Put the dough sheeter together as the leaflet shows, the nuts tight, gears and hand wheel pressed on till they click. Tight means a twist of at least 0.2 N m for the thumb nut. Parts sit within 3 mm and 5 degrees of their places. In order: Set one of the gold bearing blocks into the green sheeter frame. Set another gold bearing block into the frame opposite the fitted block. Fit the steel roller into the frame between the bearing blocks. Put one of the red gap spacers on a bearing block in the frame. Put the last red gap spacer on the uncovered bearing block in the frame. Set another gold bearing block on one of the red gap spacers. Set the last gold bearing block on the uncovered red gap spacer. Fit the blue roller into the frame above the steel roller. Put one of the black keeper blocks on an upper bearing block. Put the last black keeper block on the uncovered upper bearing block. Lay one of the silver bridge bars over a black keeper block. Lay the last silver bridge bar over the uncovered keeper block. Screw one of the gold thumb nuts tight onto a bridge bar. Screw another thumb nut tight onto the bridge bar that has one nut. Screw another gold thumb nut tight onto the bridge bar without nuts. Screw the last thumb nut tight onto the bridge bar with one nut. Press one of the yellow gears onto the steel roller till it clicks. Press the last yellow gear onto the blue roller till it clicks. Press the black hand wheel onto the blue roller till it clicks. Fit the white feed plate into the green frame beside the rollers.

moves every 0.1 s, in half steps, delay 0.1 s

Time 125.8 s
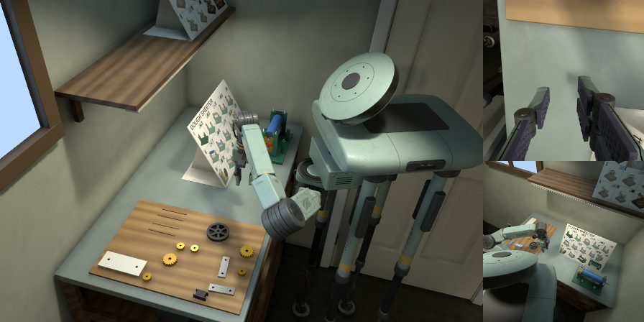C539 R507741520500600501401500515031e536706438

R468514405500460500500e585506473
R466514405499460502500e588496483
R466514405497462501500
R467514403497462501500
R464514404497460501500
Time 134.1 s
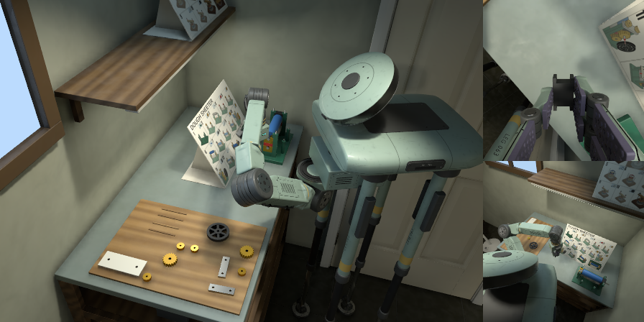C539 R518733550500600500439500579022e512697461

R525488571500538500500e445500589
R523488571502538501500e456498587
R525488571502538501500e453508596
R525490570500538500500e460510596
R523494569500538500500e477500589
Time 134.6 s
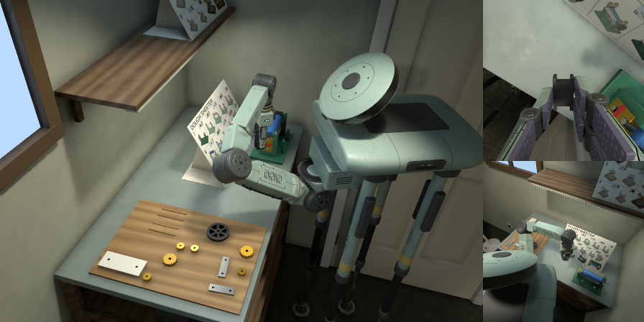C539 R524730569500600500471500596022e497698486

R525492571502538501500e487494584
R523494571502536501500
R525496571502538501500
R525500571502538501500
R525502570503536499500
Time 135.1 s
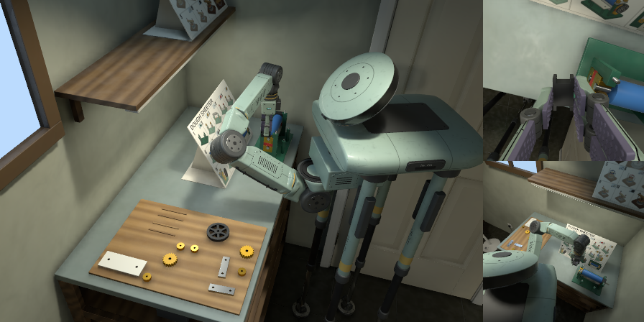C539 R530728588500600500506500600022e493697509

R521506564501532498500e501508574
R515506549500526500500e500510557
R512504534502518501500
R508502515502510501500
R501500504
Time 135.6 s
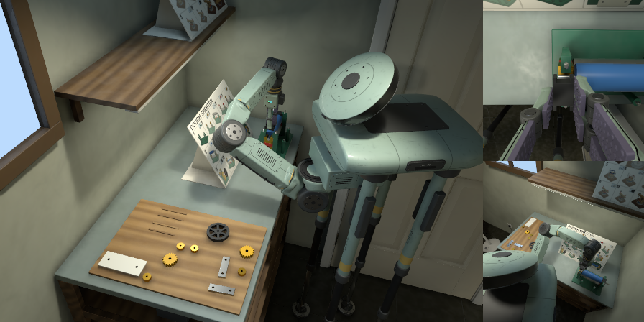C539 R535730601500600500529500596022e494698526

hold
hold
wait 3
R503500499
hold
hold
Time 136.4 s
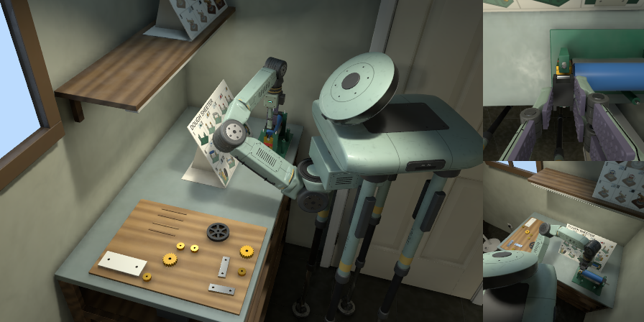C539 R535730601500600500530500595022e494698527

hold
R499516502
R499532502
R498534499
R498526499
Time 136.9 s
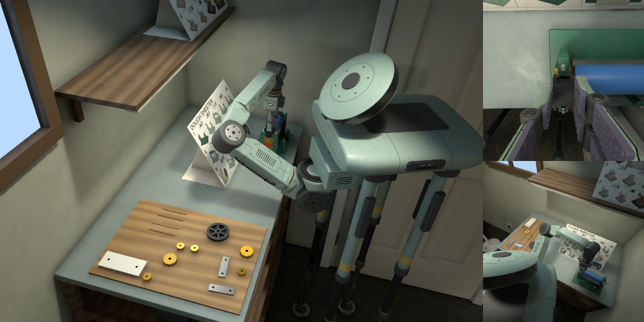C539 R535734602500600500530500595022e493699527

R500520500
R500520500
R500512500
hold
hold
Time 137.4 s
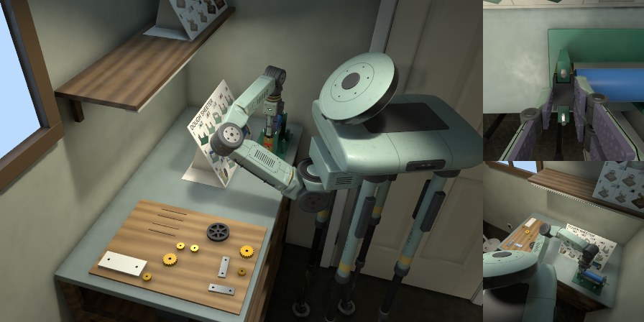C539 R535738602500600500530500596022e492701526

R500500500500500500510
R500500500500500500509
hold
hold
R500496500
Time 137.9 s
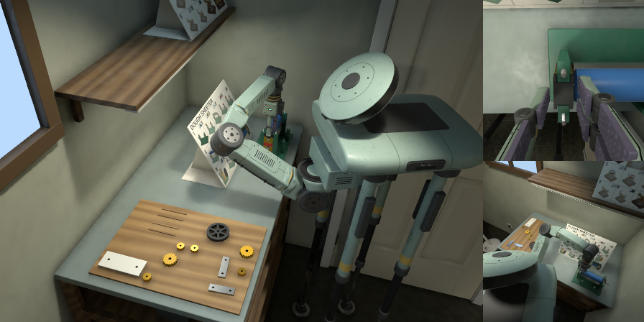C539 R535738602500600500530500596031e492701526

R501478498
R499458496
R494452481500502500500e505490491
R489458463500506500500
R480472434500516500500
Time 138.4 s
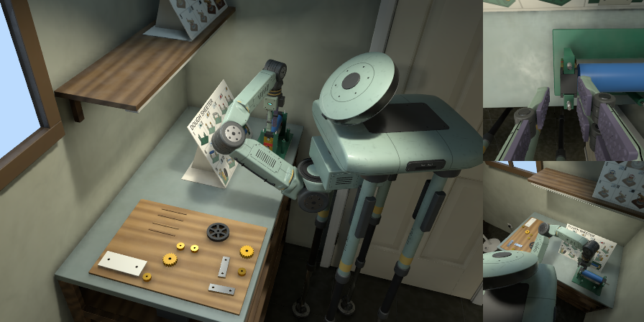C539 R534730599500600500531500595031e493699525

R475486411500526500503
R472502400498532499500e470548427
R468512399498532499500e478544413
R467518396498530499500e500522384
R468520393497530501500e520506363
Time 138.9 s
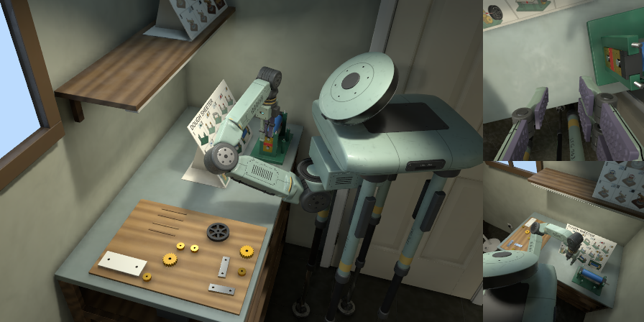C539 R527729575500600501553499585034e488707506

R471520396497530501500e535502362
R471520396498530499500e545510363
R470522395498528499500e555518365
R470524395498528499500e566522370
R471522398498528499500e576526380
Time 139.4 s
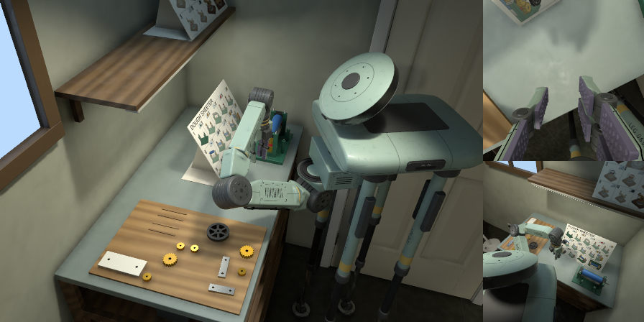C539 R519734546500600501574500568034e498710470

R471522398498528499500e584530387
R470522395498528499500e593532396
R470522395498528499500e601532405
R469522397499528502500e603534418
R470522399499528502500e605530432
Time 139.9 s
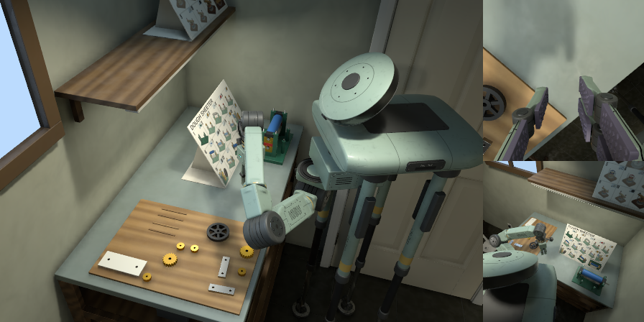C539 R512740519500600501589499547034e521719440

R470522395498528499500e608526441
R469520397498528499500e603518456
R469522397497528501500e602512466
R470522395497528501500e599506476
R469522397499528502500e591498486
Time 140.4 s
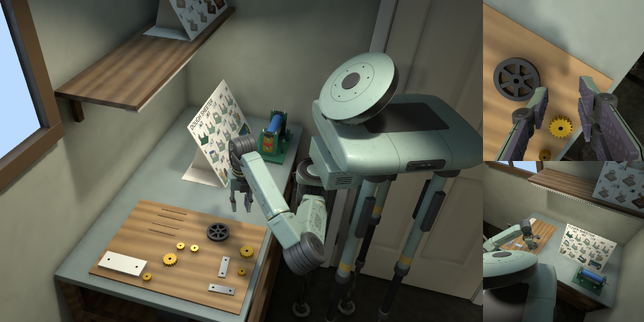C539 R504747491500600500598500522034e549726426

R468522399499528502500e587488493
R468522394497528501500e580478499
R469522397497528501500e565470507
R469520403499528502500e553462511
R471518410499524502500e541454516
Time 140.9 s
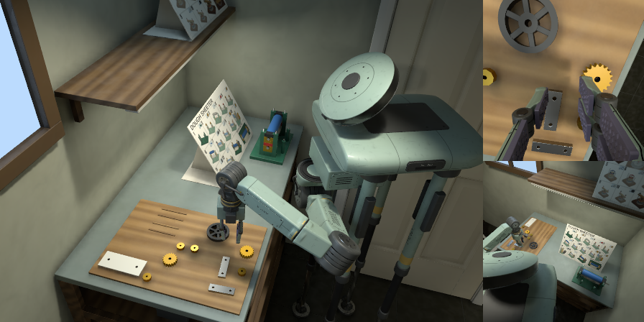C539 R497753463501600501600499496034e571723425

R477514429497518501500e527460515
R483510450497514501500e515482507
R489506477
R496502494
hold
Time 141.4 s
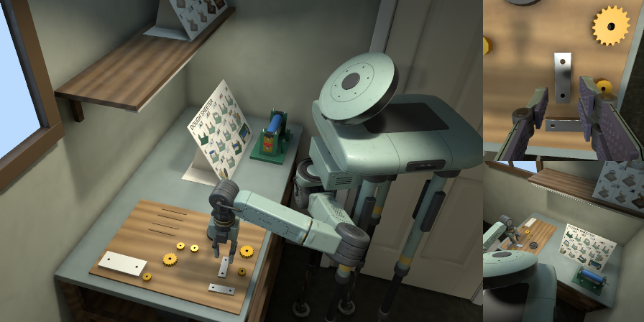C539 R493755449500600501599500483034e578716427

hold
hold
hold
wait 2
R499518502
R499536502
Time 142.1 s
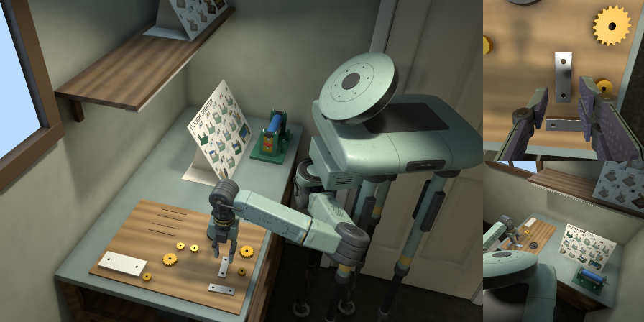C539 R493756449500600500599500484034e578716427

R497550501
R500556500
R500548500
R500534500
R500516500
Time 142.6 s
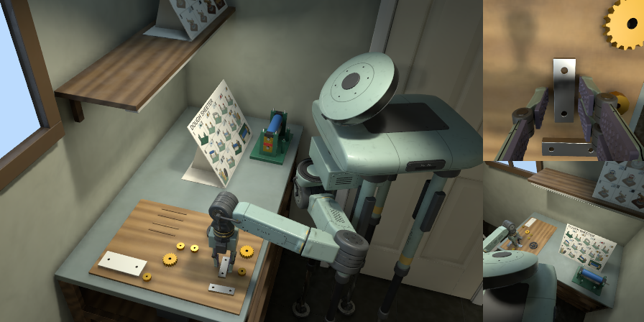C539 R492768450500600500599500484034e578722426

hold
hold
R500500500500500500485
hold
hold
hold
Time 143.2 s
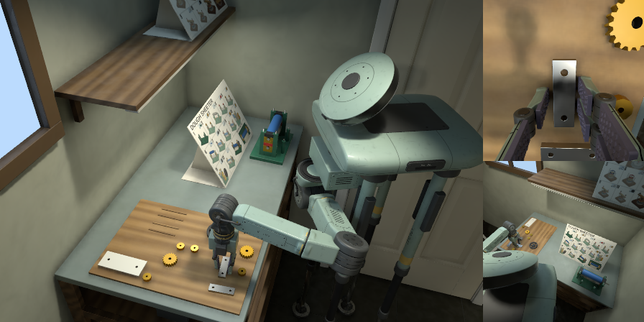C539 R492770450500600500599500484029e578723425

hold
hold
hold
hold
R502480507
R505458516
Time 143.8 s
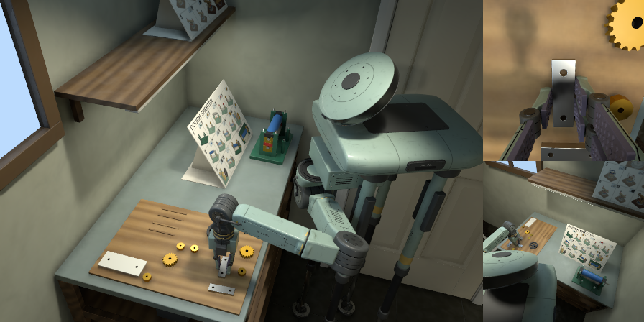C539 R493770450500600500599500484023e578723425

R512446540500496500500
R519446563500490500500
R525452584500484500500
R529462596500480500500e497448520
R531472603500478500500e492452518
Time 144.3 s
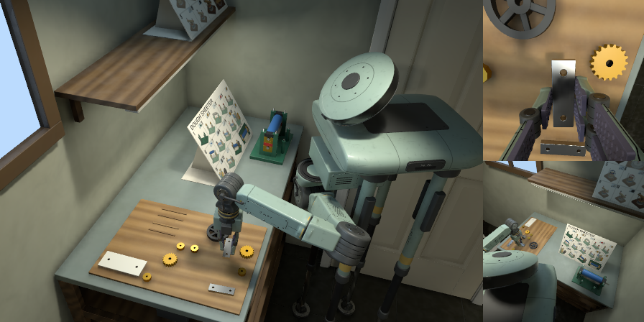C539 R496757462500600500600500490023e578715428

R530476605503478499500e474476508
R530480605503478499500e454496499
R530482605503478499500e443498500
R530482605503478499500e434494503
R531482603503478499500e425488511
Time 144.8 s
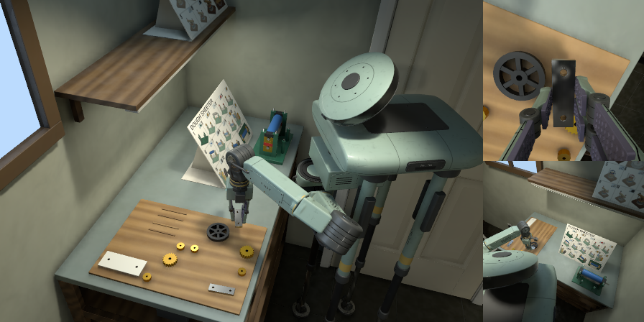C539 R504751490500600499599500510023e569708431

R530482605503478499500e422478518
R532482607502478501500e410476529
R532480606502478501500e396484535
R532478606503476499500e383486548
R529478602503478499500e386482559
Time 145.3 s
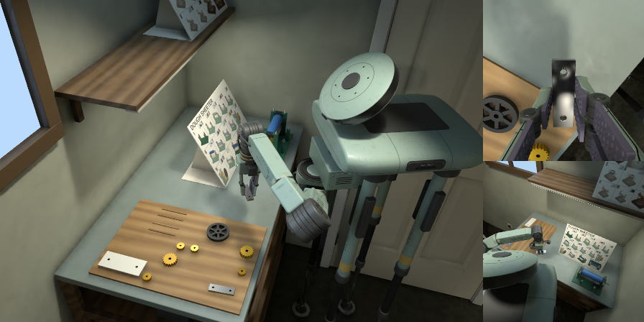C539 R512746518499600499595501530023e547702436

R529478604501478498500e387478574
R530476605501476498500e396476586
R531476603502476501500e403478596
R531474603502476501500e410480605
R529474602502476501500e421482611
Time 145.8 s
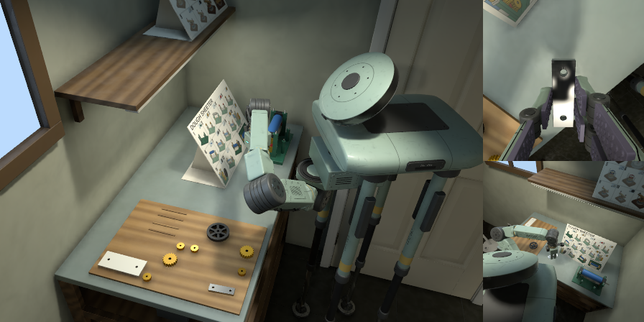C539 R520740545500600499587501550023e518696457

R530474605502476501500e428486622
R529476602502476501500e438492623
R530476605503476499500e450494627
R530478605503476499500e462496628
R530482605502476501500e472502630
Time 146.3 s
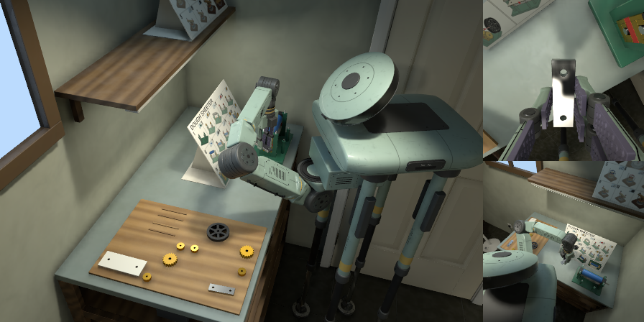C539 R527733572500600499574500567023e500692489

R530486605502476501500e482506629
R530490605502476501500e494506625
R530494605502476501500e500514622
R529498609502476501500e501530629
R529502609502476501500e508540629
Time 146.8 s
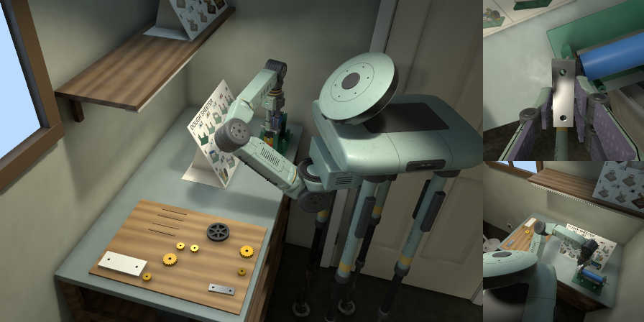C539 R536730600500600499557501582023e496693523

R530504607502476501500e522528617
R530506605502476501500e531526609
R529508602502476501500e539520597
R525510595502478501500e544512582
R518508571502484501500e539504555
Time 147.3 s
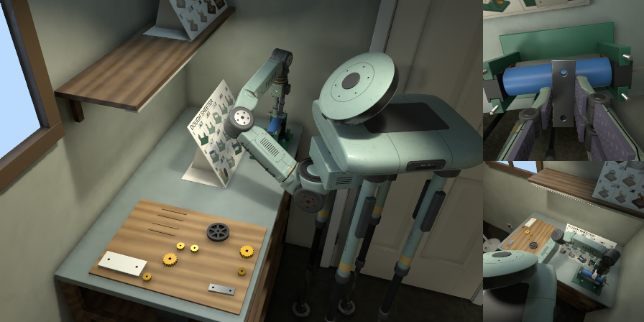C539 R543731628500600499538501593023e503700554

R511506548502490501500
R504504525502494501500
hold
hold
hold
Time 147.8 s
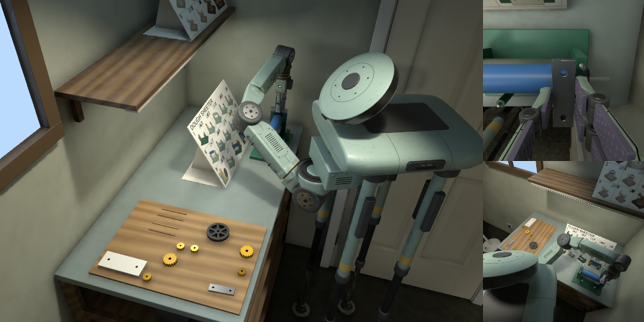C539 R546732639500600500529500596023e509701563

R504500518
R509502530
R508504528
R503508516
R502510507
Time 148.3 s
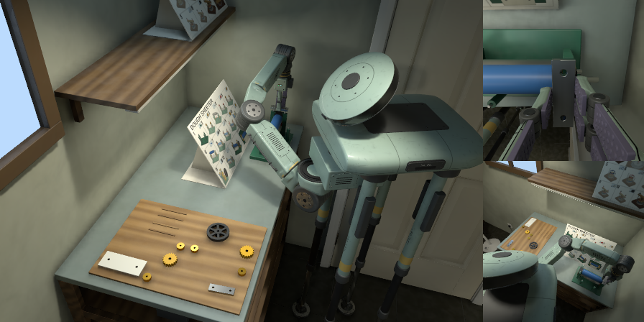C539 R548733644500600499529501596023e512701567

R501514503
R500518500
R501518498
R501510498
R500504500
